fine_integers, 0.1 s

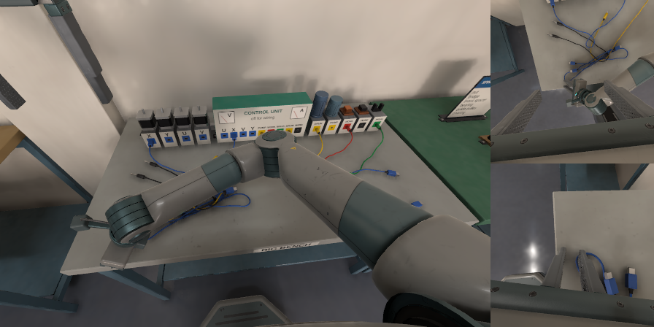R 348 310 20, 11 49 -87, 98 -21 0, 26. L 455 258 423, 0 0 -100, 0 -100 0, 128. Base. Camera 133 -6 591, 65 -8 -75, -12 -99 0
34829,31042,2039,-21472,-17279,-5738,2597,45529,25788,42260,31391,-13,-36,12800,0,0,0

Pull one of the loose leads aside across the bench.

34829,31059,2838,-21431,-17264,-5779,2585,45541,25738,42265,31402,-12,-35,12800,-8,2,1
